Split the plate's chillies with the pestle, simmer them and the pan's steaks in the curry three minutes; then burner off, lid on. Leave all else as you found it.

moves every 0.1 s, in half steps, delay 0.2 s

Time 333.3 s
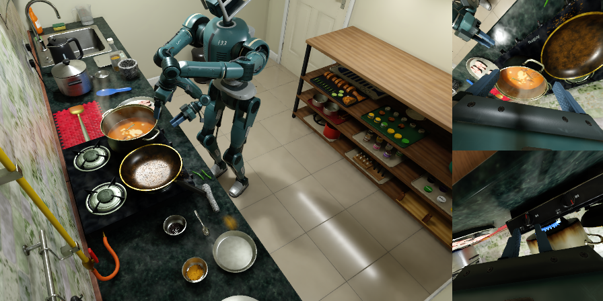C546 R428761552420539455539478411030e420691602 L433694499471595510468500405110e518659520

hold
hold
hold
hold
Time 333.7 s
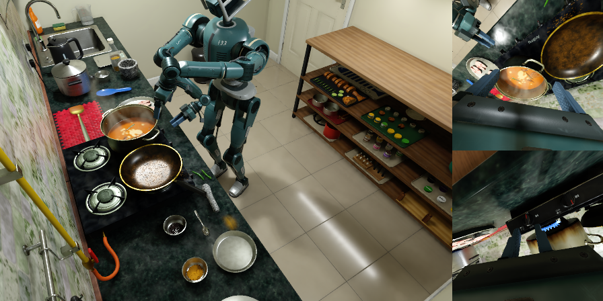C546 R428761552420539455539478411030e420691602 L433694499471595510468500405110e518659520

hold
hold
hold
hold
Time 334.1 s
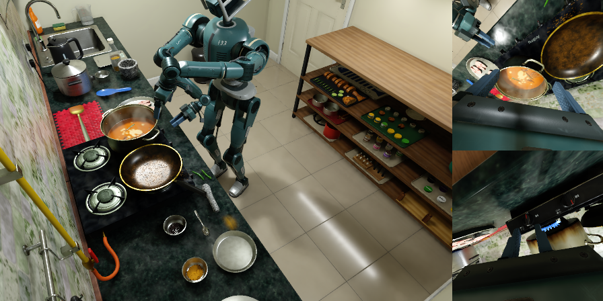C546 R428761552420539455539478411030e420691602 L433694499471595510468500405110e518659520

hold
hold
hold
hold
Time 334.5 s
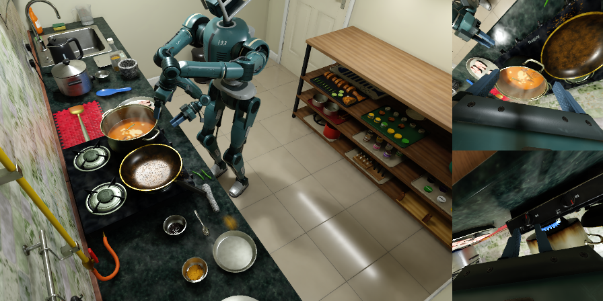C546 R428761552420539455539478411030e420691602 L433694499471595510468500405110e518659520

hold
hold
hold
hold
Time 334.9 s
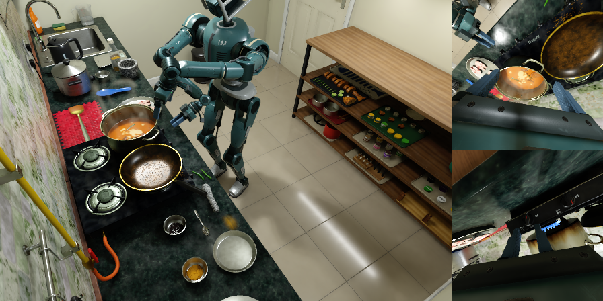C546 R428761552420539455539478411030e420691602 L433694499471595510468500405110e518659520

hold
hold
hold
hold
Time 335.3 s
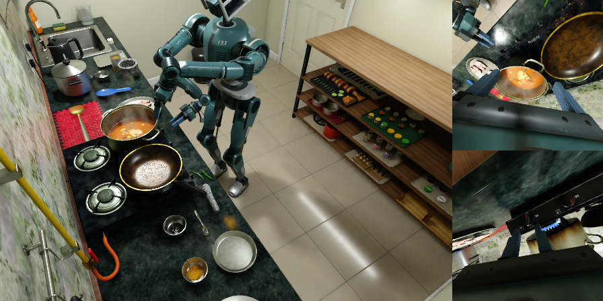C546 R428761552420539455539478411030e420691602 L433694499471595510468500405110e518659520

hold
hold
hold
hold
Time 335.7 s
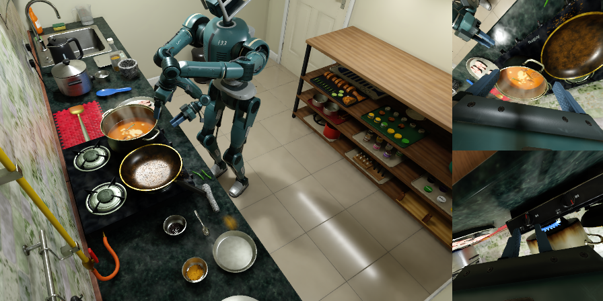C546 R428761552420539455539478411030e420691602 L433694499471595510468500405110e518659520

hold
hold
hold
hold
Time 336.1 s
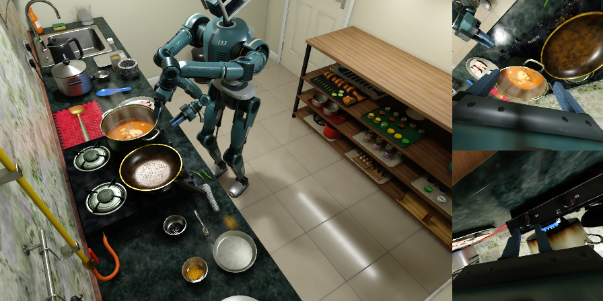C546 R428761552420539455539478411030e420691602 L433694499471595510468500405110e518659520

hold
hold
hold
hold
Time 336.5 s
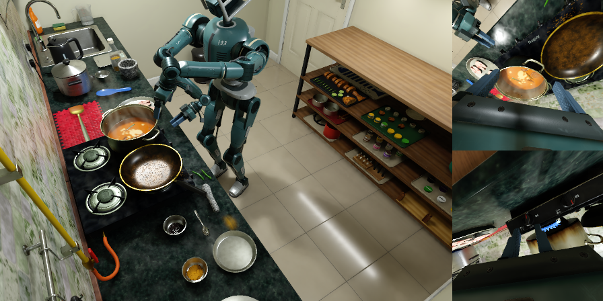C546 R428761552420539455539478411030e420691602 L433694499471595510468500405110e518659520

hold
hold
hold
hold
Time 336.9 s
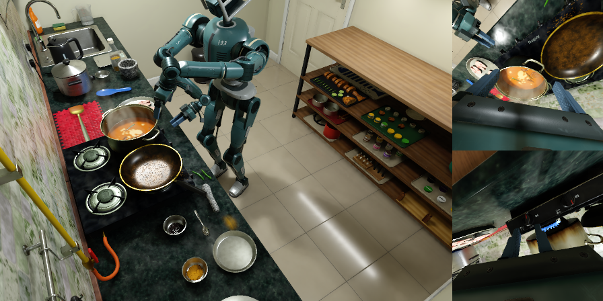C546 R428761552420539455539478411030e420691602 L433694499471595510468500405110e518659520

hold
hold
hold
hold
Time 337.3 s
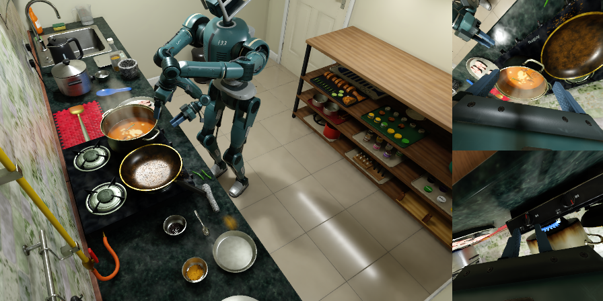C546 R428761552420539455539478411030e420691602 L433694499471595510468500405110e518659520

hold
hold
hold
hold
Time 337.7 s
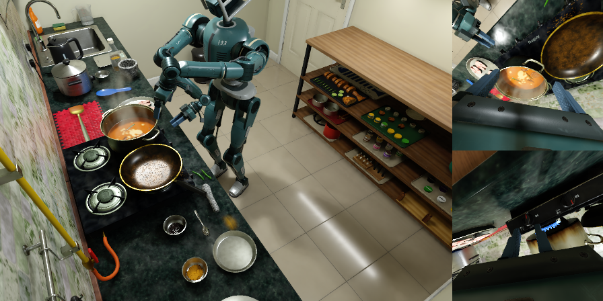C546 R428761552420539455539478411030e420691602 L433694499471595510468500405110e518659520

hold
hold
hold
hold
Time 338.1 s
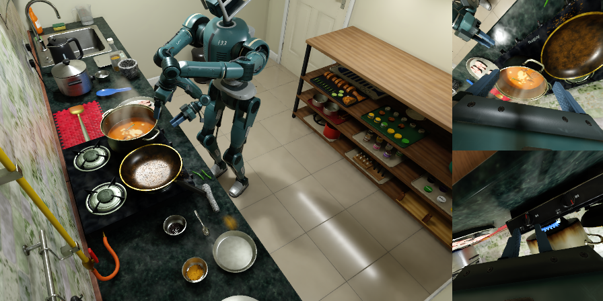C546 R428761552420539455539478411030e420691602 L433694499471595510468500405110e518659520

hold
hold
hold
hold
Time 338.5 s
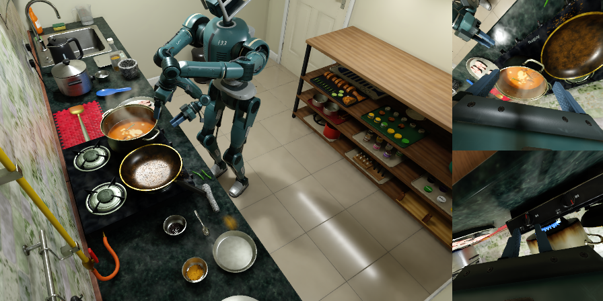C546 R428761552420539455539478411030e420691602 L433694499471595510468500405110e518659520

hold
hold
hold
hold
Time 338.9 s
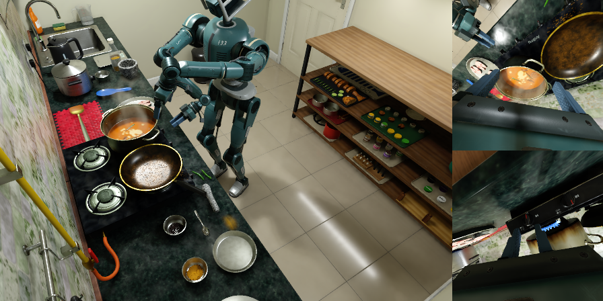C546 R428761552420539455539478411030e420691602 L433694499471595510468500405110e518659520

hold
hold
hold
hold
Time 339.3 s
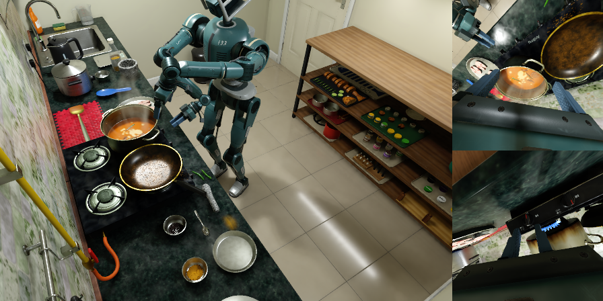C546 R428761552420539455539478411030e420691602 L433694499471595510468500405110e518659520

hold
hold
hold
hold
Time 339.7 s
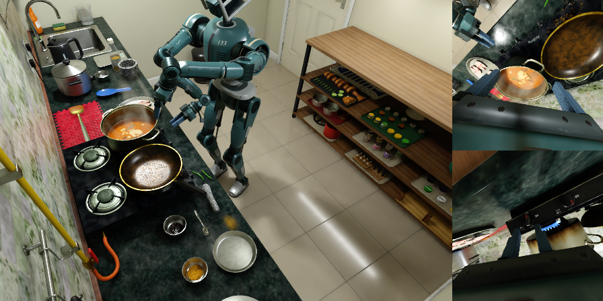C546 R428761552420539455539478411030e420691602 L433694499471595510468500405110e518659520

hold
hold
hold
hold
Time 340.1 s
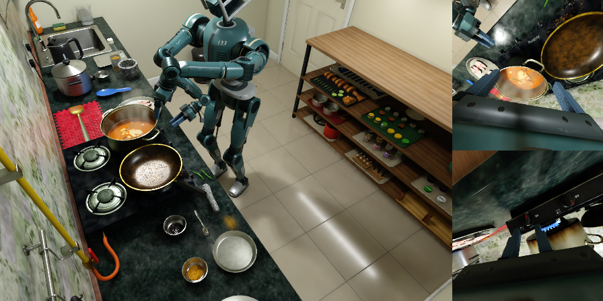C546 R428761552420539455539478411030e420691602 L433694499471595510468500405110e518659520

hold
hold
hold
hold
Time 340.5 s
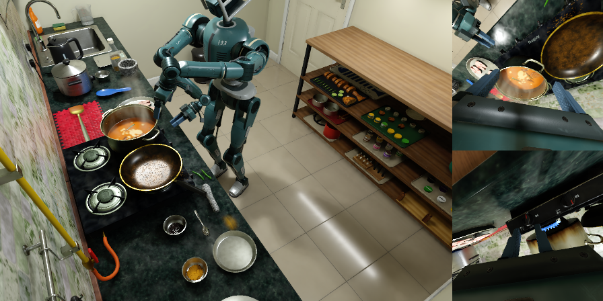C546 R428761552420539455539478411030e420691602 L433694499471595510468500405110e518659520

hold
hold
hold
hold
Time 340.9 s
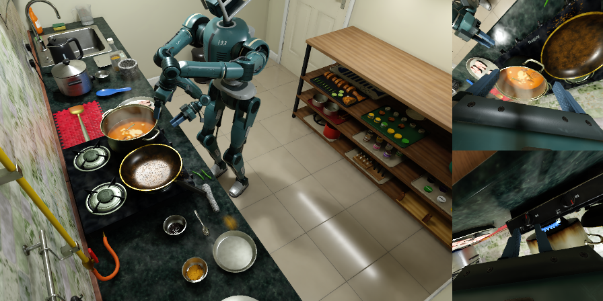C546 R428761552420539455539478411030e420691602 L433694499471595510468500405110e518659520

hold
hold
hold
hold
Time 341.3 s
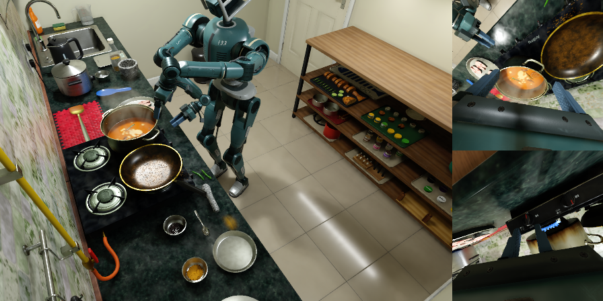C546 R428761552420539455539478411030e420691602 L433694499471595510468500405110e518659520

hold
hold
hold
hold
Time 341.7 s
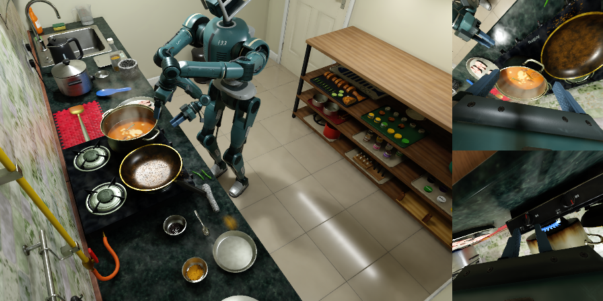C546 R428761552420539455539478411030e420691602 L433694499471595510468500405110e518659520

hold
hold
hold
hold
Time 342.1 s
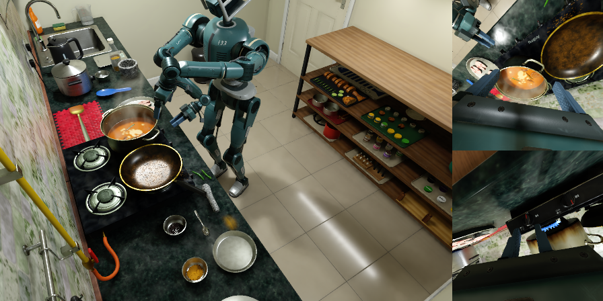C546 R428761552420539455539478411030e420691602 L433694499471595510468500405110e518659520

hold
hold
hold
hold
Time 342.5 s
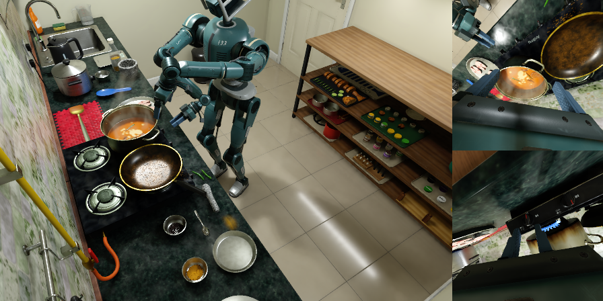C546 R428761552420539455539478411030e420691602 L433694499471595510468500405110e518659520

hold
hold
hold
hold
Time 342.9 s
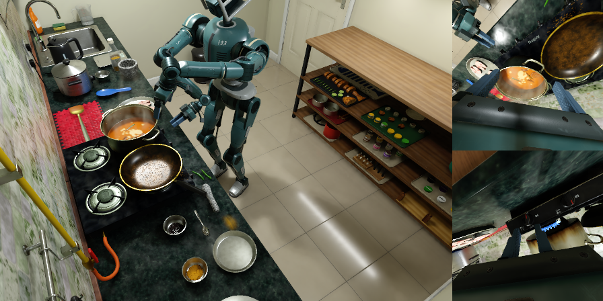C546 R428761552420539455539478411030e420691602 L433694499471595510468500405110e518659520

hold
hold
hold
hold
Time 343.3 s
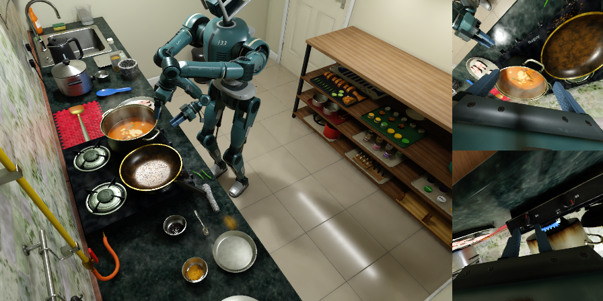C546 R428761552420539455539478411030e420691602 L433694499471595510468500405110e518659520

hold
hold
hold
hold
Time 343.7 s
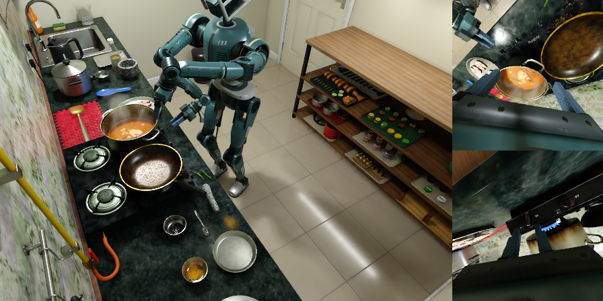C546 R428761552420539455539478411030e420691602 L433694499471595510468500405110e518659520

hold
hold
hold
hold
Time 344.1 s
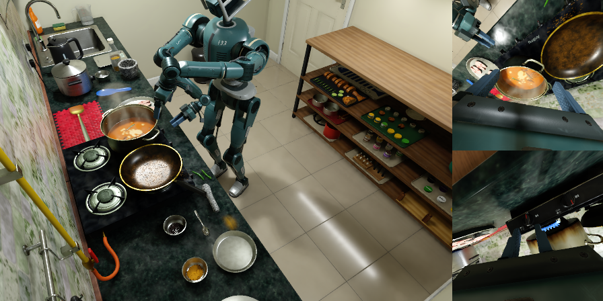C546 R428761552420539455539478411030e420691602 L433694499471595510468500405110e518659520

hold
hold
hold
hold
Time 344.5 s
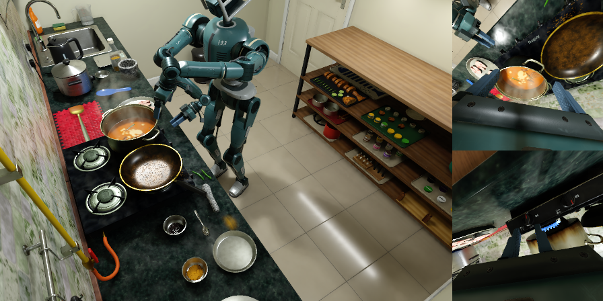C546 R428761552420539455539478411030e420691602 L433694499471595510468500405110e518659520

hold
hold
hold
hold
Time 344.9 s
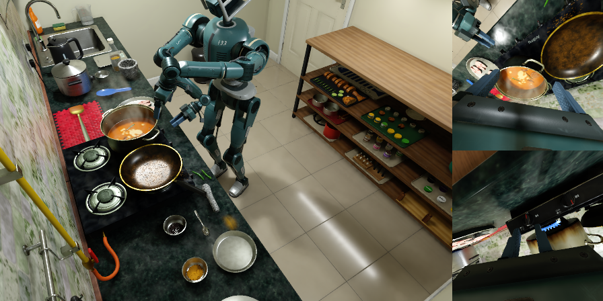C546 R428761552420539455539478411030e420691602 L433694499471595510468500405110e518659520

hold
hold
hold
hold
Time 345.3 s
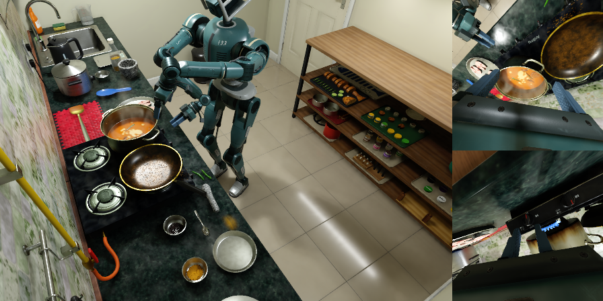C546 R428761552420539455539478411030e420691602 L433694499471595510468500405110e518659520

hold
hold
hold
hold
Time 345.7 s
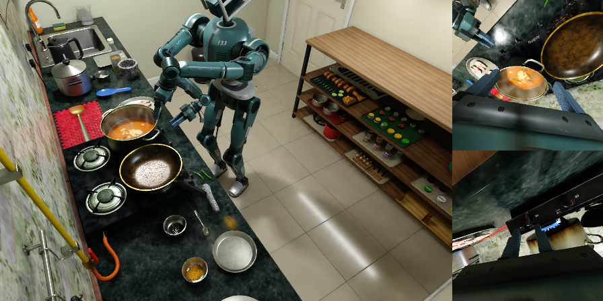C546 R428761552420539455539478411030e420691602 L433694499471595510468500405110e518659520

hold
hold
hold
hold
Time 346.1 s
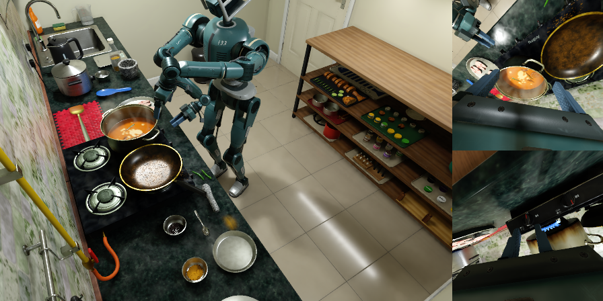C546 R428761552420539455539478411030e420691602 L433694499471595510468500405110e518659520

hold
hold
hold
hold
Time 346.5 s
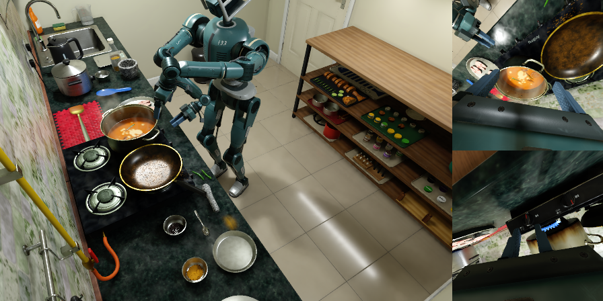C546 R428761552420539455539478411030e420691602 L433694499471595510468500405110e518659520

hold
hold
hold
hold
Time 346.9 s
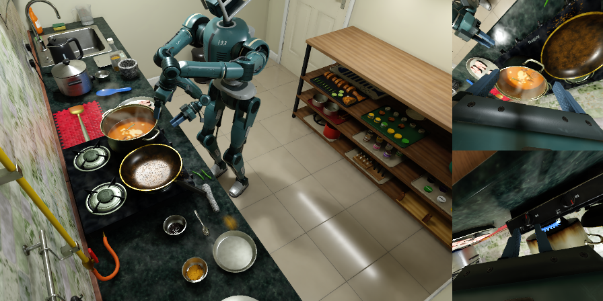C546 R428761552420539455539478411030e420691602 L433694499471595510468500405110e518659520

hold
hold
hold
hold
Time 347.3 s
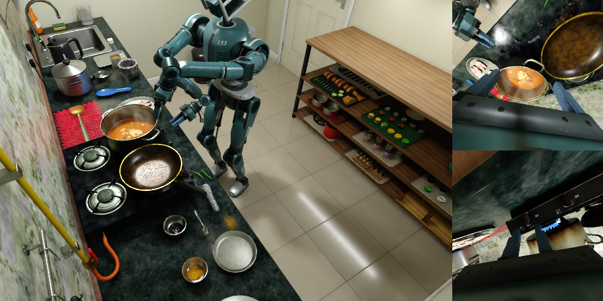C546 R428761552420539455539478411030e420691602 L433694499471595510468500405110e518659520

hold
hold
hold
hold
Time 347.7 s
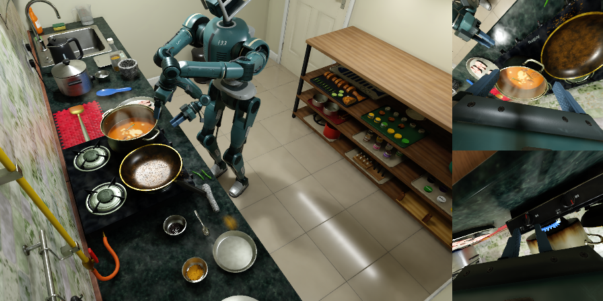C546 R428761552420539455539478411030e420691602 L433694499471595510468500405110e518659520

hold
hold
hold
hold
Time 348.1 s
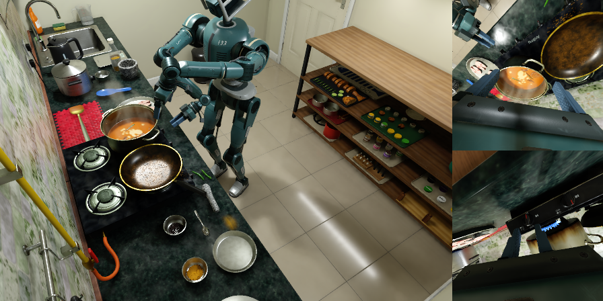C546 R428761552420539455539478411030e420691602 L433694499471595510468500405110e518659520

hold
hold
hold
hold
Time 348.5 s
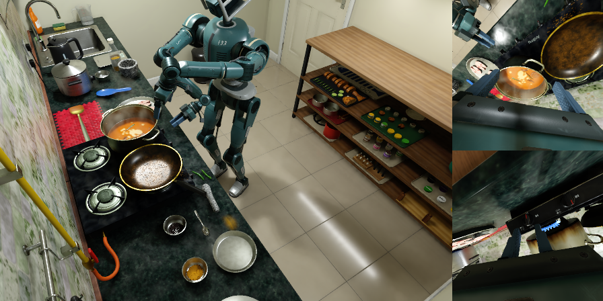C546 R428761552420539455539478411030e420691602 L433694499471595510468500405110e518659520

hold
hold
hold
hold
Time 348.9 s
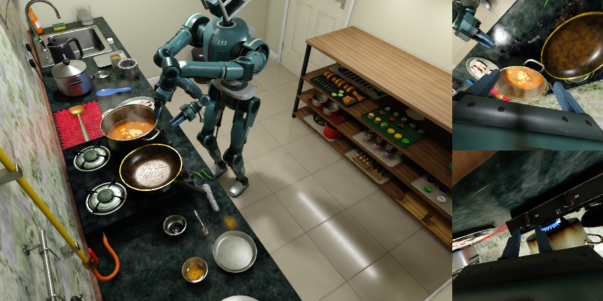C546 R428761552420539455539478411030e420691602 L433694499471595510468500405110e518659520

hold
hold
hold
hold
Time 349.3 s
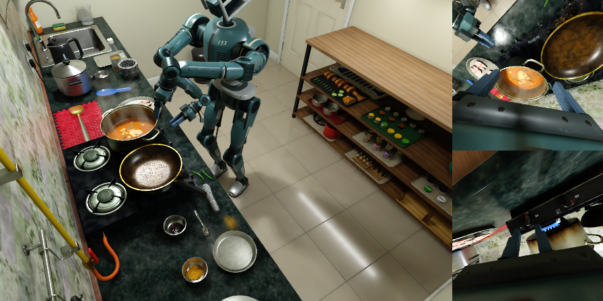C546 R428761552420539455539478411030e420691602 L433694499471595510468500405110e518659520

hold
hold
hold
hold
